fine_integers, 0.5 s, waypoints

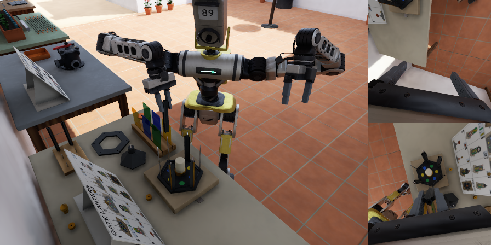R 413 -122 356, 19 22 -96, 76 -65 1, 25. L 347 341 403, 39 0 -92, -65 71 -28, 110. Base. Camera 1136 116 873, -77 -18 -62, -21 98 -1
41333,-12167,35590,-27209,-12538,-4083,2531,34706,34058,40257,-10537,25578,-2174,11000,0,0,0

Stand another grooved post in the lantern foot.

41416,-12035,33557,-27072,-12604,-4115,19,34702,34001,40268,-10536,25582,-2176,11000,-16,-1,-2
